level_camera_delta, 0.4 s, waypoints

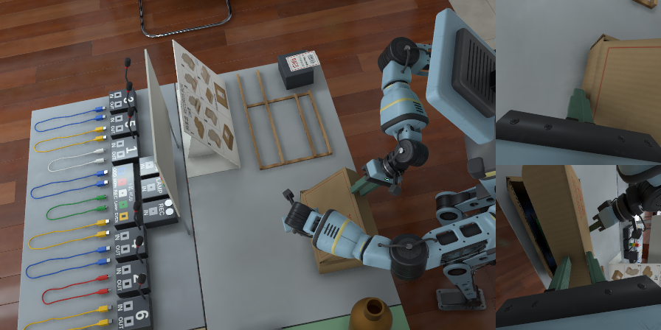R 188 1447 845, -64 76 -9, -75 -65 -12, 30. L 18 1576 812, 5 92 39, 98 -12 17, 0. Base. Camera 2407, -8 83 55, 99 10 0

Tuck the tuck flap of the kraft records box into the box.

R497526500500500500503 L500500500500500500501 B500500500
